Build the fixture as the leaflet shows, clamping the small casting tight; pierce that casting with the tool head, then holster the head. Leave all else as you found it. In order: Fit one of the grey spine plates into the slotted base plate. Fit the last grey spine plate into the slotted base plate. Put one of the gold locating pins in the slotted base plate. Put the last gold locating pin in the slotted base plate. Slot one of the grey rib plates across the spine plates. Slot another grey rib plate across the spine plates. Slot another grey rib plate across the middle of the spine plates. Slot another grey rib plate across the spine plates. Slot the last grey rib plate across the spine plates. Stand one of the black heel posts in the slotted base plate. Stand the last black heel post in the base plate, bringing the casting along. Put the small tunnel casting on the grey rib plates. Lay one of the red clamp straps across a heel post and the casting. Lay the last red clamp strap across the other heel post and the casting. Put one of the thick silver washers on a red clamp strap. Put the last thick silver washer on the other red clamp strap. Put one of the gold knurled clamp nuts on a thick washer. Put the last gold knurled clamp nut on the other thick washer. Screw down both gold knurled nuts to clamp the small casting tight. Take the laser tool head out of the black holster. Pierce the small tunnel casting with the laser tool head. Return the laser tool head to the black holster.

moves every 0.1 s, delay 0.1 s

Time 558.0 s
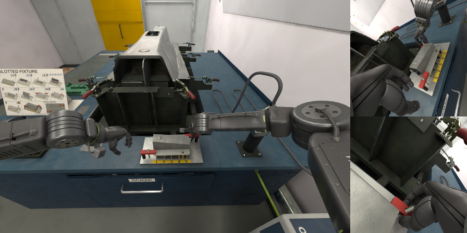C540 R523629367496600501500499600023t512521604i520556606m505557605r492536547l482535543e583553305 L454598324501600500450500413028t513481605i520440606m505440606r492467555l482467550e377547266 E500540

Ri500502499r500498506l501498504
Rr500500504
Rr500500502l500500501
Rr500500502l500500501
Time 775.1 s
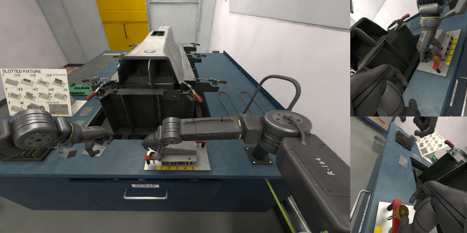C540 R478615334500600500416501555018t513518590i514560592m505536562r492533555l482533550e572559309 L438597323500600499450499413018t514482591i514439591m505464562r492466555l482467550e373550251 E500540

R548469492500509500500
R561481490500511500500
R568486489500513500500e558491473
R569489488500513499500e558490468
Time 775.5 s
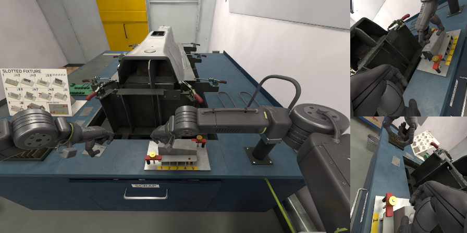C540 R493605332500600500422500563018t513518590i514560592m505536562r492533555l482533550e589555303 L438597323500600499450499413018t514482591i514439591m505464562r492466555l482467550e373550251 E500540

R569489488499513499500
R569490488499513499500
R570490488499514499500
R570490488500514499500
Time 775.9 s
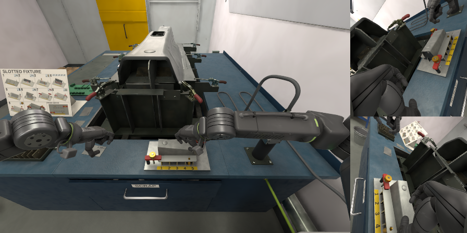C540 R516601328500600500433500574018t513518590i514560592m505536562r492533555l482533550e608553289 L438597323500600499450500413018t514482591i514439591m505464562r492466555l482467550e372550251 E500540

R570489488500514500500
R566490488500513500500
R561491489499512500500
R544494492499508499500
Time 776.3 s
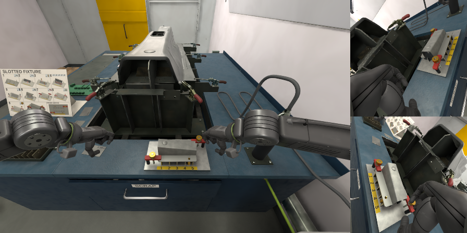C540 R539598324499600501446499584018t513518590i514560592m505536562r492533555l482533550e622553269 L438597323500600499450499413018t514482591i514439591m505464562r492466555l482467550e372550251 E500540

hold
R509499498
hold
hold
